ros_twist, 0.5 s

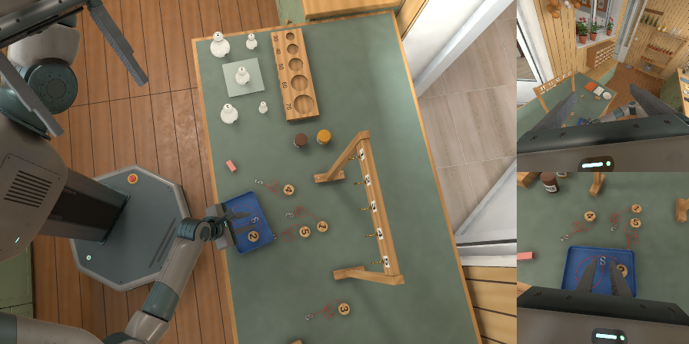R 531 216 818, 41 40 -82, 70 -71 0, 30. L 317 221 1578, 78 -44 -45, -32 -89 31, 128. Camera 613 120 2104, -9 19 -98, 90 43 0

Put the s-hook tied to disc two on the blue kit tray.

right_twist: {linear: {x: -0.024, y: -0.023, z: 0.168}, angular: {x: 0.00, y: 0.00, z: 0.00}}
right_gripper: {position: 0.030}
left_twist: {linear: {x: 0.000, y: 0.000, z: 0.000}, angular: {x: 0.00, y: 0.00, z: 0.00}}
left_gripper: {position: 0.128}
